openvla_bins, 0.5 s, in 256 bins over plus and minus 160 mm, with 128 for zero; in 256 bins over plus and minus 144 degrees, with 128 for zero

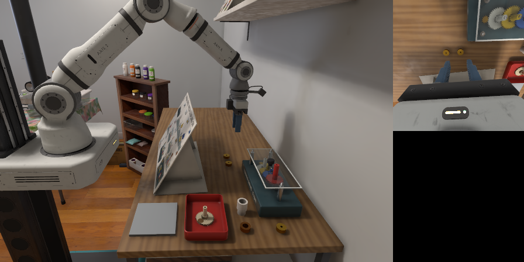R 162 -16 931, -1 92 39, 7 39 -92, 38. Base. Camera 1324, 1 -92 -39

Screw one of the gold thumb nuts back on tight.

111 183 194 128 130 129 88 128 128 128
